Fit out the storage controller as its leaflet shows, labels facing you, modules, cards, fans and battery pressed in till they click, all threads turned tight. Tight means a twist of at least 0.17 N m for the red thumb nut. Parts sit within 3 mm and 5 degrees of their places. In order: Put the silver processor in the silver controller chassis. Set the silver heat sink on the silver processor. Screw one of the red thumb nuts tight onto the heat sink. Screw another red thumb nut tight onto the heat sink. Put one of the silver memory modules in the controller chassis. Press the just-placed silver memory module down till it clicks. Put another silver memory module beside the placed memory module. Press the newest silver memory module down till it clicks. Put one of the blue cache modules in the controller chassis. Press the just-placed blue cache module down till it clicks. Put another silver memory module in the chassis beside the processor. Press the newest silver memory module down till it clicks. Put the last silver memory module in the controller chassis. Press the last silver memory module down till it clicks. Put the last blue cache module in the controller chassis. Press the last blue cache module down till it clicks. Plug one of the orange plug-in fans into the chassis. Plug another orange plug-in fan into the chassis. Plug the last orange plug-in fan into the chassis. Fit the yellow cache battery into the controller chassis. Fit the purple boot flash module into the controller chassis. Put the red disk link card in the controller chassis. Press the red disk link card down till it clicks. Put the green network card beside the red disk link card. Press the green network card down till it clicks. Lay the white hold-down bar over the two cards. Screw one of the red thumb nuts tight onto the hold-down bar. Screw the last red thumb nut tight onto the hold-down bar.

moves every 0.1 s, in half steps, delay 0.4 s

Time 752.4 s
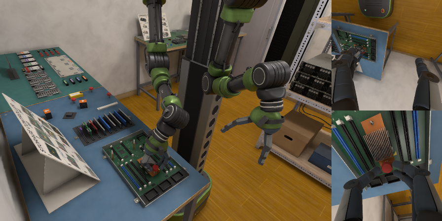C534 R495659385502600498585500553027t500478646i512521647m488521646e491590479 L565611371469595505565525428126t500575645i512426647m488426647e557597453

R499500502t500504499i500497499m500498499
Rt500510496i500492497m500494497
Rt500516494i500488495m500490496
Rt500517493i500485494m500488495
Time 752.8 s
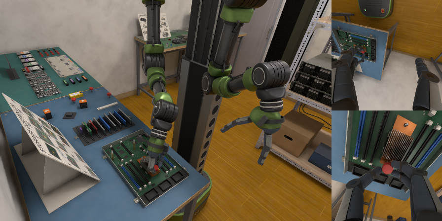C534 R495660384500600497535503594020t500481646i512518647m488517647e487593487 L565611371469595505565525428126t500575645i512426647m488426647e557597453

hold
Rt500515494
R498500503500516500500
R498500503499556497500
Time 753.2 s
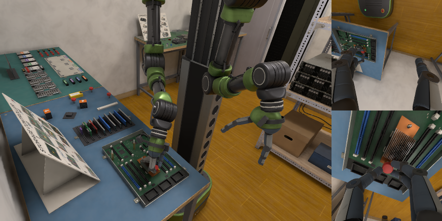C534 R495660384500600496531504595017t500483645i512517647m488516646e487594488 L565611371469595505565525428126t500575645i512426647m488426647e557597453

R498502503500598496500
R497502505502630494500
R498500506500644496500
R498500506500650496500
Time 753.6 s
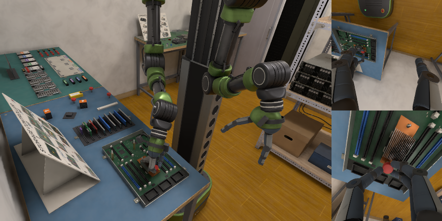C534 R495660384500600496536503593016t500484645i512517646m488515646e487594488 L565611371469595505565525428126t500575645i512426647m488426647e557597453

R500500504499650497500
R501500506502650497500
R501500506502652497500
R501500506503652495500
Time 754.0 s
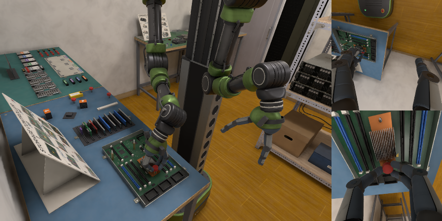C534 R494660384502600497587500550015t500484645i512517646m488515646e490590480 L565611371469595505565525428126t500575645i512426647m488426647e557597453

R504500505503652495500
R504500505503650495500
R504500505503650492500
R505500503503650492500
